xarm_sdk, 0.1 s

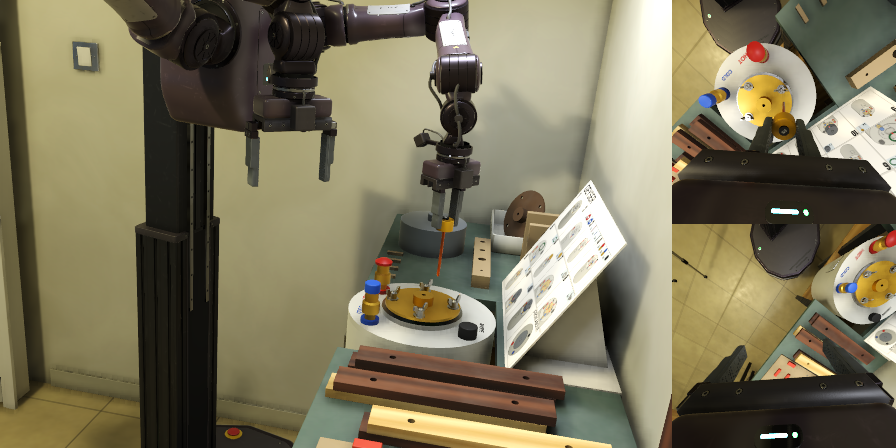R 323 -280 1158, 0 -1 -100, 58 82 -1, 110. L 474 82 1019, 0 0 -100, 51 86 -1, 32. Base. Camera 833 -1193 1430, -40 86 -31, 90 44 6
right.set_servo_cartesian([323.1, -280.2, 1157.9, -179.6, 0.3, 144.7])
right.set_gripper_position(850)
left.set_servo_cartesian([473.7, 81.8, 1018.8, -179.6, -0.1, 149.2])
left.set_gripper_position(248)
base.move(0.0, 0.0, 0.0)

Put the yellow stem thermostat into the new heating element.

right.set_servo_cartesian([323.0, -280.6, 1157.7, -179.7, 0.3, 144.7])
left.set_servo_cartesian([466.2, 41.1, 1014.1, -179.6, 0.0, 149.2])
left.set_gripper_position(195)
